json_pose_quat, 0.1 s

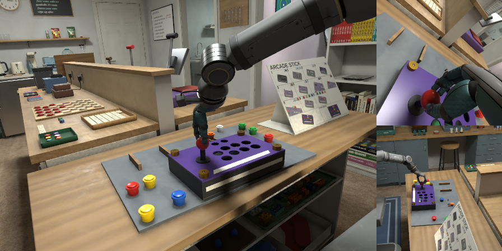R 488 180 129, -1 1 -100, 94 -34 -1, 23, tips 12 21 104, 21 56 105, 6 57 105. Base. Camera 1 498 358, 82 -47 -31, -51 -86 -6
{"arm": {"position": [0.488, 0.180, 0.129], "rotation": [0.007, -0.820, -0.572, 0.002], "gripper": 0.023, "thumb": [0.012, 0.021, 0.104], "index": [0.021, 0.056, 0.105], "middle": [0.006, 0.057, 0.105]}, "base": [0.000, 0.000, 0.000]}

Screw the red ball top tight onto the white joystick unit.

{"arm": {"position": [0.488, 0.180, 0.126], "rotation": [0.003, -0.955, -0.296, 0.000], "gripper": 0.008, "thumb": [0.015, 0.029, 0.103], "index": [0.020, 0.053, 0.105], "middle": [0.006, 0.054, 0.104]}}
